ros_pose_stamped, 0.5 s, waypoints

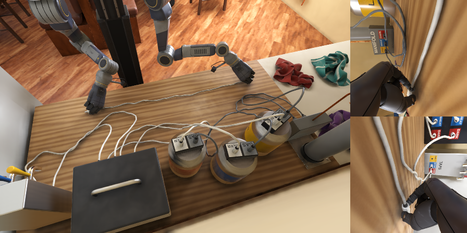R 309 -215 12, 1 -74 -67, 100 -1 2, 2, tips 14 35 124, 16 60 125, 6 44 72, -10 40 63, -21 39 57. L 345 638 12, 2 74 -67, -100 0 -2, 2, tips 14 -35 124, 15 -61 125, 7 -44 72, -10 -40 64, -21 -39 58. Base. Camera 883 49 736, -50 15 -85, 28 96 0
right_pose: {position: {x: 0.3089, y: -0.2149, z: 0.0121}, orientation: {x: 0.652, y: 0.640, z: -0.281, w: 0.292}}
right_gripper: {position: 0.0023}
right_thumb: {thumb_x: 0.0142, thumb_y: 0.0346, thumb_z: 0.1238}
right_index: {index_x: 0.0155, index_y: 0.0600, index_z: 0.1254}
right_middle: {middle_x: 0.0064, middle_y: 0.0438, middle_z: 0.0717}
right_ring: {ring_x: -0.0101, ring_y: 0.0400, ring_z: 0.0634}
right_little: {little_x: -0.0209, little_y: 0.0390, little_z: 0.0573}
left_pose: {position: {x: 0.3447, y: 0.6384, z: 0.0118}, orientation: {x: -0.648, y: 0.643, z: 0.281, w: 0.295}}
left_gripper: {position: 0.0024}
left_thumb: {thumb_x: 0.0141, thumb_y: -0.0351, thumb_z: 0.1240}
left_index: {index_x: 0.0155, index_y: -0.0611, index_z: 0.1249}
left_middle: {middle_x: 0.0067, middle_y: -0.0439, middle_z: 0.0720}
left_ring: {ring_x: -0.0101, ring_y: -0.0402, ring_z: 0.0640}
left_little: {little_x: -0.0215, little_y: -0.0390, little_z: 0.0576}
base: {forward: 0.0000, left: 0.0000, turn_left: 0.000}

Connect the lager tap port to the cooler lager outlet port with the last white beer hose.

right_pose: {position: {x: 0.3086, y: -0.2091, z: 0.0285}, orientation: {x: 0.646, y: 0.646, z: -0.284, w: 0.292}}
right_gripper: {position: 0.0000}
right_thumb: {thumb_x: 0.0181, thumb_y: 0.0597, thumb_z: 0.1132}
right_index: {index_x: 0.0206, index_y: 0.0333, index_z: 0.1129}
right_middle: {middle_x: 0.0064, middle_y: 0.0440, middle_z: 0.0664}
right_ring: {ring_x: -0.0100, ring_y: 0.0405, ring_z: 0.0582}
right_little: {little_x: -0.0208, little_y: 0.0395, little_z: 0.0539}
left_pose: {position: {x: 0.3461, y: 0.6272, z: 0.0370}, orientation: {x: -0.636, y: 0.655, z: 0.278, w: 0.298}}
left_gripper: {position: 0.0000}
left_thumb: {thumb_x: 0.0161, thumb_y: -0.0469, thumb_z: 0.1200}
left_index: {index_x: 0.0175, index_y: -0.0477, index_z: 0.1205}
left_middle: {middle_x: 0.0067, middle_y: -0.0441, middle_z: 0.0664}
left_ring: {ring_x: -0.0100, ring_y: -0.0401, ring_z: 0.0596}
left_little: {little_x: -0.0206, little_y: -0.0399, little_z: 0.0538}
